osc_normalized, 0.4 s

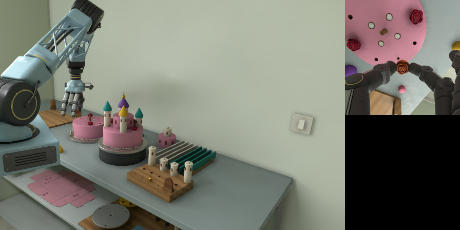R 452 641 170, -1 -5 -100, -70 -71 4, 21, tips 0 -23 175, 30 94 177, 0 21 177, -30 95 176. Base. Camera -15 -955 658, 56 77 -29, 82 -57 6

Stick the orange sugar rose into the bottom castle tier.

[0.006, 0.052, -0.084, 0.000, 0.000, 0.000, 0.92, 0.000, 0.000, 0.000, 0.000, 0.000, 0.000, 0.000, 0.000, 0.000, 0.000, 0.000, 0.000, 0.000, 0.000, 0.000]
